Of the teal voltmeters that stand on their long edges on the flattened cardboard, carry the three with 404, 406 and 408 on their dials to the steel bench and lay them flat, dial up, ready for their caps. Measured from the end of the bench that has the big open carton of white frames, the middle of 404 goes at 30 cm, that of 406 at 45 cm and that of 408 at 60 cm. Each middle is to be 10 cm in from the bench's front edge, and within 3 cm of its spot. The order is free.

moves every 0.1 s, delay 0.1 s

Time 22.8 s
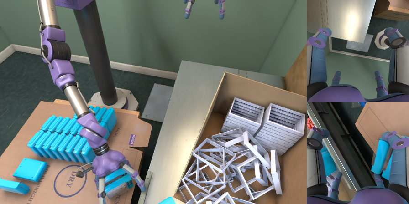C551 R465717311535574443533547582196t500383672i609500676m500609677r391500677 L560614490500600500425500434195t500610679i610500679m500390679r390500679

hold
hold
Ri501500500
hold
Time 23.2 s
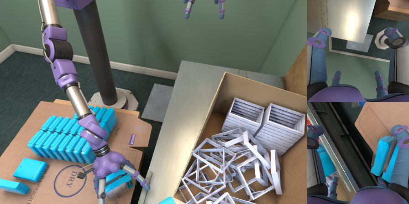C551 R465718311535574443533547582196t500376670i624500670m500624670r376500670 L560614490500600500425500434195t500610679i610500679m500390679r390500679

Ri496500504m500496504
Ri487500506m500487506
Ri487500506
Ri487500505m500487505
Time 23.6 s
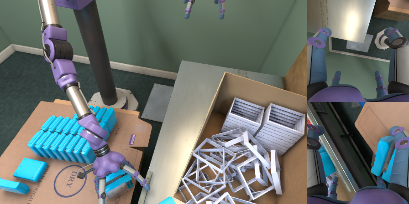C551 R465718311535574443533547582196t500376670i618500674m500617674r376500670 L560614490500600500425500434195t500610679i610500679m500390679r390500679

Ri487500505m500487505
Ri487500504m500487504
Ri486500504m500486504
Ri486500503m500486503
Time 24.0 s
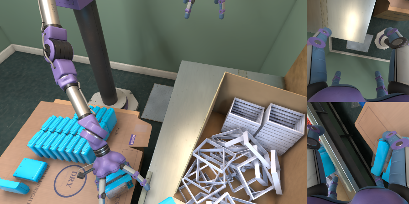C551 R465718311535574443533547582196t500376670i603500679m500602680r376500670 L560614490500600500425500434195t500610679i610500679m500390679r390500679

Ri486501503m500486503
Ri486502503m501486503
Ri487505502
Ri489506502m505491502
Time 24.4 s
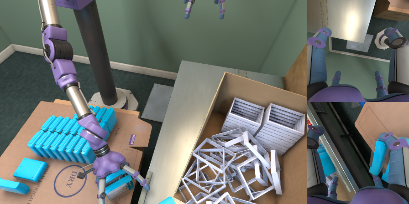C551 R465718311535574443533547582196t500376670i596497681m496594682r376500670 L560614490500600500425500434195t500610679i610500679m500390679r390500679

Rm506492501
hold
R500498500
R501492499500500501500
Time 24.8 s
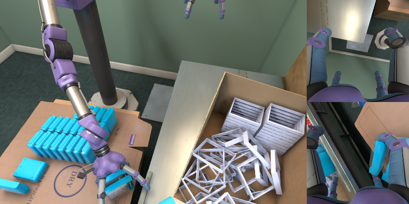C551 R465718311535574443533547582196t500376670i595497681m496594681r376500670 L560614490500600500425500434195t500610679i610500679m500390679r390500679

R502483497
R503472496499499500500
R503462495
R503453495498500499500
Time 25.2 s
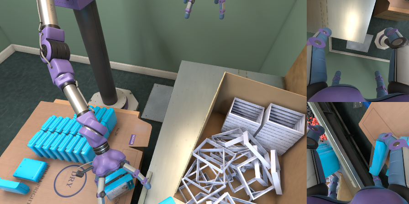C551 R466710310535574443532548582196t500376670i595497681m496594681r376500670 L560614490500600500425500434195t500610679i610500679m500390679r390500679

R504446496498501498500
R505444497497501498500
R507442497497502498500
R510443498496503497500
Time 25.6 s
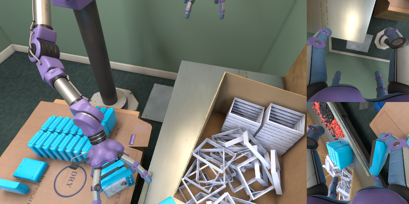C551 R468688308536571439535551579196t500376670i595497681m496594681r376500670 L560614490500600500425500434195t500610679i610500679m500390679r390500679

R512444498496505497500
R513445498496506497500
R514444498495506498500
R514444498495506498500
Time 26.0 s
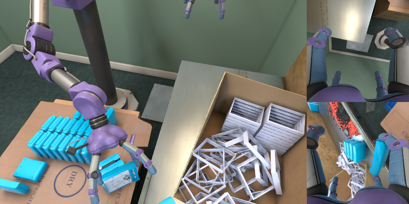C551 R473664307534565432543554573196t500376670i595497681m496594681r376500670 L560614490500600500425500434195t500610679i610500679m500390679r390500679

R515445498495506498500
R516445498495506498500
R516445499494506498500
R516445500494507498500
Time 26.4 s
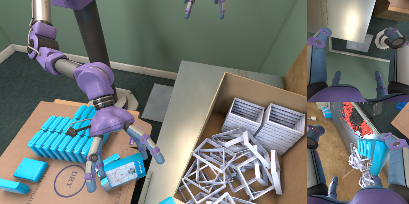C551 R479641306530559425550557565196t500376670i595497681m496595681r376500670 L560614490500600500425500434195t500610679i610500679m500390679r390500679

R516445500494507498500
R517445499494507498500
R517446499494507498500
R517446500494507499500
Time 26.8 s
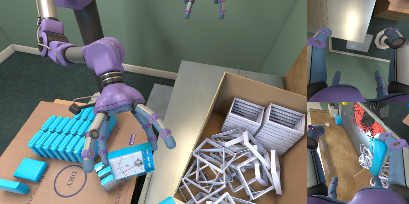C551 R485617305524552418558560555196t500376670i595497681m496595681r376500670 L560614490500600500425500434195t500610679i610500679m500390679r390500679

R517446500494507499500
R518445500494507499500
R518445500494508499500
R518445501494508499500
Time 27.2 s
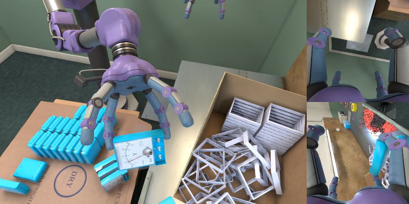C551 R492595305516545412564563544196t500376670i595497681m496595681r376500670 L560614490500600500425500434195t500610679i610500679m500390679r390500679

R519446501493507499500
R519447500493507500500
R518450500494507500500
R516455501495506499500
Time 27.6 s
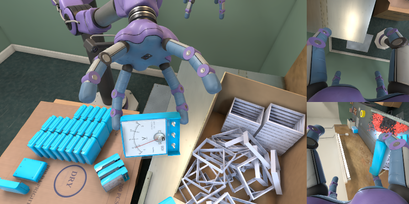C551 R499572304507537407568566531196t500376670i595497681m496595681r376500670 L560614490500600500425500434195t500610679i610500679m500390679r390500679

R513463501495505499500
R510474500496503500500
R508483500497502500500
R504492500
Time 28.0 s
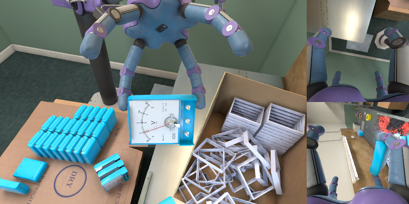C551 R504558304501532405570567523196t500376670i595497681m496595681r376500670 L560614490500600500425500434195t500610679i610500679m500390679r390500679

R501497500
hold
hold
R501505504500498500500
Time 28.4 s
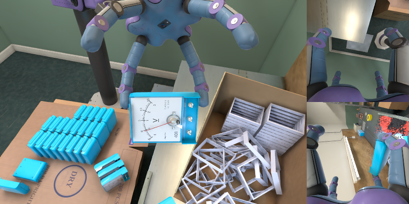C551 R505556304500531405571567522196t500376670i595497681m496595681r376500670 L560614490500600500425500434195t500610679i610500679m500390679r390500679

R501511508500496500500
R502520513500493501500
R503524518500491500500
R504530523500489500500
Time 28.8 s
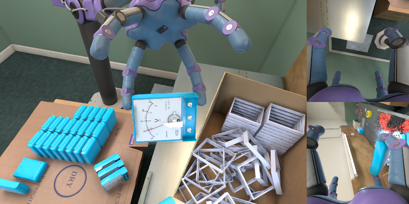C551 R506562308507531405569567527196t500376670i595497681m496595681r376500670 L560614490500600500425500434195t500610679i610500679m500390679r390500679

R505535526500487500500
R505540528500485500500
R506543531500483500500
R507545533500483500500
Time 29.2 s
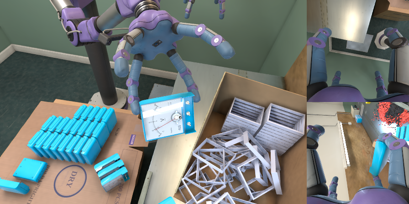C551 R508577320525531408562567540196t500376670i595497681m496595681r376500670 L560614490500600500425500434195t500610679i610500679m500390679r390500679

R507546533500483500500
R507547532501483500500
R507547531501482500500
R508547531501482500500
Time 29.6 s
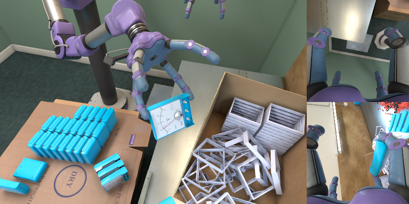C551 R512596334546530417551568553196t500376670i595497681m496595681r376500670 L560614490500600500425500434195t500610679i610500679m500390679r390500679

R508547531501483500500
R508547530501483500500
R508548529501483500500
R508548528501484500500
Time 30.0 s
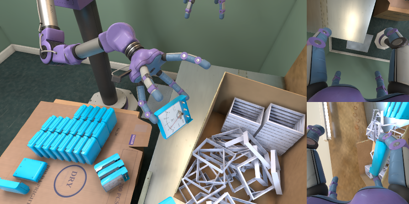C551 R516615347564531430537568564196t500376670i595497681m496595681r376500670 L560614490500600500425500434195t500610679i610500679m500390679r390500679

R509549527500484500500
R510550526500485500500
R510551523501486500500
R512551518501488500500
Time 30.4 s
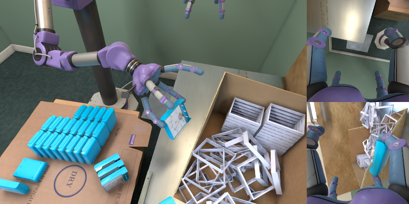C551 R521636359577531445523568570196t500376670i595497681m496595681r376500670 L560614490500600500425500434195t500610679i610500679m500390679r390500679

R514552509500491500500
R516552501500494500500
R515547496
R513541494
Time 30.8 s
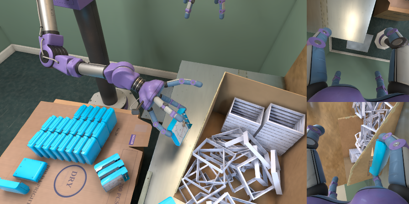C551 R527657362583531454514568572196t500376670i595497681m496595681r376500670 L560614490500600500425500434195t500610679i610500679m500390679r390500679

R511536494
R508529495
R505523497
R503516498
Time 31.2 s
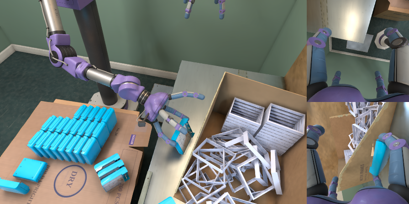C551 R531671360583531454514568572196t500376670i595497681m496595681r376500670 L560614490500600500425500434195t500610679i610500679m500390679r390500679

R501512499
R498508501
R493505504
R489504506
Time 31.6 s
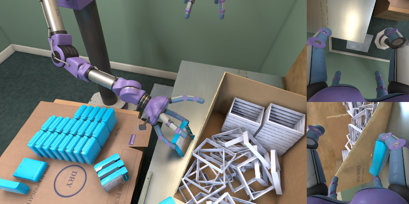C551 R531676360583531454514568572196t500376670i595497681m496595681r376500670 L560614490500600500425500434195t500610679i610500679m500390679r390500679

R487505507
R487506507
R487507507
R486509507
